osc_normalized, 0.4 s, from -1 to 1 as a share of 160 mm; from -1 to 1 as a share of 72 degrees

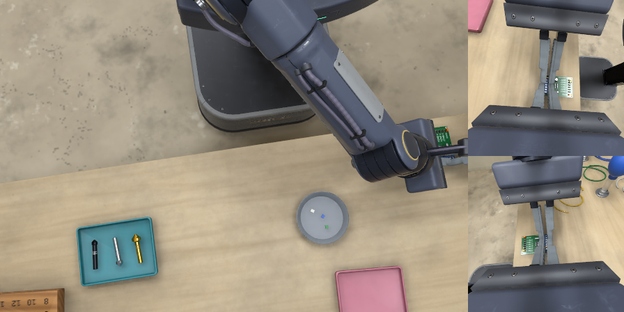R 522 192 31, 1 71 -71, 100 -2 0, 4. L 524 220 22, 0 -56 -83, -100 1 0, 7. Camera 592 -191 777, -17 3 -99, 15 99 1

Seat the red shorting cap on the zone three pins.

[-0.040, 0.003, 0.024, 0.000, 0.000, 0.000, 0.99, 0.000, 0.000, 0.000, 0.000, 0.000, 0.000, 1.00]
